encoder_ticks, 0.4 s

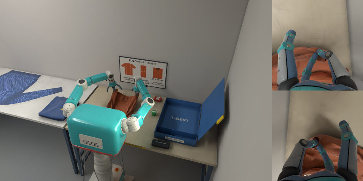R joints 83 27 -42 59 62 -98 -119, 638 -137 125, 22 8 -97, -91 37 -17, 0, tips 0 -7 121, 75 0 122, 0 2 118, -75 0 122. L joints 98 33 -77 57 -86 80 64, 636 118 126, 20 -9 -98, 92 35 16, 0, tips 0 6 125, 76 0 122, 0 -6 123, -75 0 122. Torso joints 340. Base. Camera -1098 -682 1456, 78 25 -58, 30 -95 -1
2995,2356,1571,2716,2759,938,700,0,0,-7,121,75,0,122,0,2,118,-75,0,122,3167,2424,1167,2696,1070,2958,2781,0,0,6,125,76,0,122,0,-6,123,-75,0,122,340,0,0,2048

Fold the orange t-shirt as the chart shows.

2978,2394,1573,2805,2750,940,687,0,0,3,114,75,0,122,0,-8,112,-75,0,122,3174,2470,1164,2786,1041,2932,2783,0,0,-25,98,75,0,122,0,31,87,-76,0,122,340,0,0,2048
